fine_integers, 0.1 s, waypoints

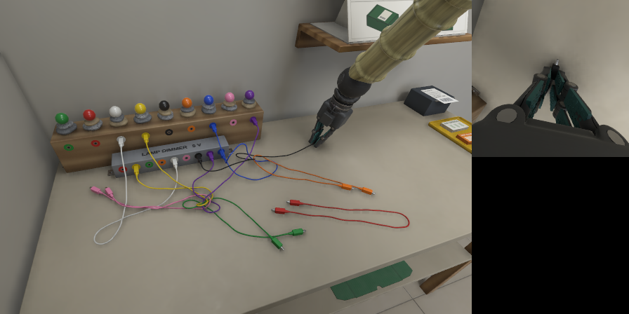R 620 -788 822, 22 -1 -98, -97 7 -22, 11. Base. Camera 371 -55 1351, 48 -58 -66, -75 -66 4
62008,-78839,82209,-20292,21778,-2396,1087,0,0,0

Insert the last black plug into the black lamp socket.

59858,-73621,87989,-21275,20944,-2135,0,44,0,4
